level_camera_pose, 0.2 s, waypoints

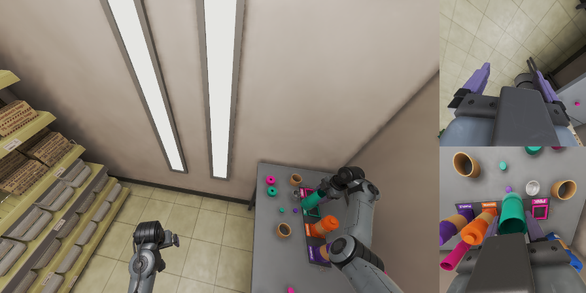R 504 783 362, -17 98 1, 8 0 100, 52. L -231 789 142, 0 100 0, 97 0 25, 94. Base. Head -15 48. Camera 1798, 0 75 67, 100 0 0
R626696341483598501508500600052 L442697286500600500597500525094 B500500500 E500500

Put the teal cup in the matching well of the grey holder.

R632698340489599498480500598047
